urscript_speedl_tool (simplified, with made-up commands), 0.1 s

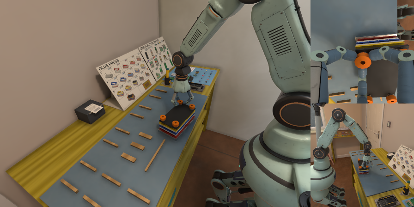R 113 482 677, -1 100 0, 27 1 -96, 26, tips 0 -20 133, 19 11 133, -17 10 133. Base. Camera 575, -3 58 82, 100 5 0

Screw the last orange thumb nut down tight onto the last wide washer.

speedl(in_tool([0.008, -0.002, 0.007, 0.01, 0.01, 1.83]), a=5)
rq_move(240)
set_thumb([0.000, 0.078, -0.059])
set_index([-0.107, -0.058, -0.089])
set_middle([0.097, -0.055, -0.076])
set_base([0.000, 0.000, 0.00])
